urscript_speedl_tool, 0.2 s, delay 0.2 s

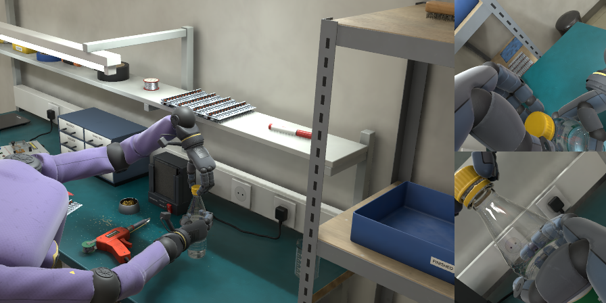R -72 828 1571, -14 7 99, 99 -1 14, 22, tips 17 22 103, 26 59 105, 7 60 105. L -57 722 1537, -1 100 1, -68 -2 73, 27, tips 16 -8 106, 26 -50 107, 7 -50 107. Camera 937, 1 37 93, 100 -3 0

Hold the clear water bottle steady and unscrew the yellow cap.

speedl(in_tool([0.000, 0.000, 0.000, 0.00, 0.00, 0.00]), a=5) # right
rq_move(234) # right
set_thumb([0.000, 0.000, 0.000]) # right
set_index([0.000, 0.000, 0.000]) # right
set_middle([0.000, 0.000, 0.000]) # right
speedl(in_tool([0.000, -0.004, -0.004, 0.03, -0.02, -1.84]), a=5) # left
rq_move(226) # left
set_thumb([0.007, -0.110, -0.015]) # left
set_index([0.000, 0.072, -0.028]) # left
set_middle([0.000, 0.007, -0.014]) # left
